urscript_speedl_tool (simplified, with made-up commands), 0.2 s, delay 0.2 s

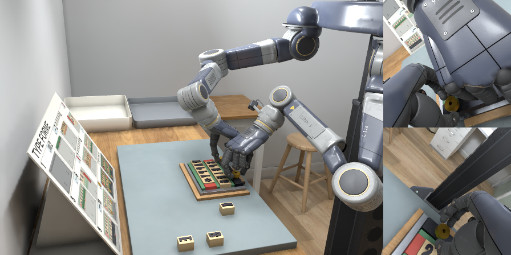R 111 452 968, 1 100 0, 92 -1 40, 28, tips 15 26 125, 24 68 125, 6 68 125, -10 41 65, -21 40 59. L 138 452 872, -6 100 -3, 91 7 41, 27, tips 15 -26 124, 24 -68 125, 6 -68 125, -10 -40 66, -21 -40 59. Base. Camera 518, 1 35 94, 100 -3 0

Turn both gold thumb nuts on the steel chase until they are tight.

right: speedl(in_tool([0.000, 0.000, -0.002, 0.00, 0.00, 0.00]), a=5)
right: rq_move(182)
right: set_thumb([0.000, 0.000, 0.000])
right: set_index([0.000, 0.000, 0.000])
right: set_middle([0.000, 0.000, 0.000])
right: set_ring([0.000, 0.000, 0.000])
right: set_little([0.000, 0.000, 0.000])
left: speedl(in_tool([0.003, 0.003, 0.002, 0.00, 0.00, 0.00]), a=5)
left: rq_move(184)
left: set_thumb([0.000, 0.000, 0.000])
left: set_index([0.000, 0.000, 0.000])
left: set_middle([0.000, 0.000, 0.000])
left: set_ring([0.000, 0.000, 0.000])
left: set_little([0.000, 0.000, 0.000])
set_base([0.000, 0.000, 0.00])
